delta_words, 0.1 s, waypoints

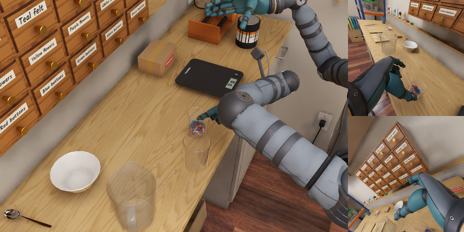R 135 511 902, -66 19 -73, -75 -14 65, 96, tips 15 -12 123, 21 106 124, 4 106 125, -13 107 122, -28 104 102. L 103 732 767, -52 69 51, 70 0 71, 61, tips 15 5 124, 16 -98 125, 6 -44 74, -10 -40 66, -21 -39 60. Camera 883, -1 70 71, 100 1 0

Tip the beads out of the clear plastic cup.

R right 0 L right 9 down 19 away 14 tipnear 1 cw 1 tipright 1 close 1t500500500i500500500m500500500r500500500l500500500
